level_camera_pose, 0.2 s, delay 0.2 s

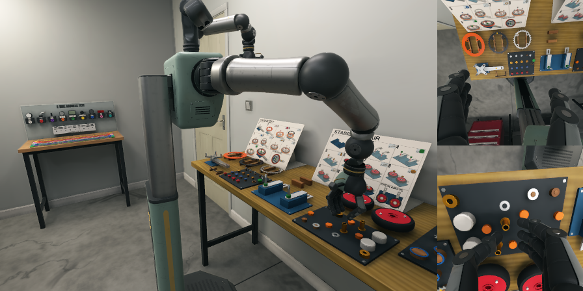R 411 423 714, -5 100 9, -50 -10 86, 23, tips 0 -21 145, 23 20 147, 0 20 147, -23 20 146. L 167 -34 1352, 0 100 0, 36 0 -93, 126, tips 0 76 145, 23 -74 147, 0 -74 147, -23 -74 147. Base. Camera 495, -1 24 97, 100 3 0
R603606429495600509450490586023t500500500i500500500m500500500r500500500 L542491588500600500536500407126t500500500i500500500m500500500r500500500 B500500500

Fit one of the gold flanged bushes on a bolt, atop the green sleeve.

R604608427496600507450492586023 L542492588500600500536500407126
